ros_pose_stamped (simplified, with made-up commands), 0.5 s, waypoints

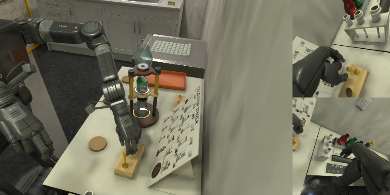R 400 -270 342, 0 0 -100, 94 -34 0, 69, tips 16 5 124, 21 90 125, 4 89 125, -10 40 66, -21 39 60. L 579 -70 162, 0 0 -100, -76 66 0, 34, tips 15 -22 124, 23 -71 126, 6 -71 125, -10 -40 66, -22 -39 60. Base. Camera 754 -564 803, -17 78 -61, 97 24 4
right_pose: {position: {x: 0.3996, y: -0.2699, z: 0.3418}, orientation: {x: -0.818, y: -0.575, z: -0.001, w: 0.001}}
right_gripper: {position: 0.0695}
right_thumb: {thumb_x: 0.0155, thumb_y: 0.0052, thumb_z: 0.1243}
right_index: {index_x: 0.0211, index_y: 0.0899, index_z: 0.1252}
right_middle: {middle_x: 0.0036, middle_y: 0.0894, middle_z: 0.1249}
right_ring: {ring_x: -0.0099, ring_y: 0.0402, ring_z: 0.0663}
right_little: {little_x: -0.0214, little_y: 0.0392, little_z: 0.0598}
left_pose: {position: {x: 0.5788, y: -0.0702, z: 0.1615}, orientation: {x: 0.415, y: -0.910, z: -0.003, w: 0.000}}
left_gripper: {position: 0.0339}
left_thumb: {thumb_x: 0.0147, thumb_y: -0.0224, thumb_z: 0.1244}
left_index: {index_x: 0.0233, index_y: -0.0713, index_z: 0.1258}
left_middle: {middle_x: 0.0063, middle_y: -0.0713, middle_z: 0.1252}
left_ring: {ring_x: -0.0100, ring_y: -0.0403, ring_z: 0.0659}
left_little: {little_x: -0.0217, little_y: -0.0392, little_z: 0.0596}
base: {forward: 0.0000, left: 0.0000, turn_left: 0.000}

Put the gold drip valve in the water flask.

right_pose: {position: {x: 0.3997, y: -0.2700, z: 0.3417}, orientation: {x: -0.818, y: -0.575, z: 0.000, w: 0.001}}
right_gripper: {position: 0.0693}
right_thumb: {thumb_x: 0.0154, thumb_y: 0.0054, thumb_z: 0.1243}
right_middle: {middle_x: 0.0036, middle_y: 0.0888, middle_z: 0.1257}
right_ring: {ring_x: -0.0104, ring_y: 0.0399, ring_z: 0.0662}
right_little: {little_x: -0.0212, little_y: 0.0392, little_z: 0.0599}
left_pose: {position: {x: 0.5792, y: -0.0694, z: 0.1319}, orientation: {x: 0.415, y: -0.910, z: -0.003, w: 0.000}}
left_gripper: {position: 0.0342}
left_thumb: {thumb_x: 0.0146, thumb_y: -0.0224, thumb_z: 0.1245}
left_index: {index_x: 0.0233, index_y: -0.0715, index_z: 0.1258}
left_middle: {middle_x: 0.0063, middle_y: -0.0717, middle_z: 0.1254}
left_ring: {ring_x: -0.0100, ring_y: -0.0403, ring_z: 0.0660}
left_little: {little_x: -0.0215, little_y: -0.0392, little_z: 0.0597}
base: {forward: -0.0001, left: 0.0000, turn_left: 0.000}
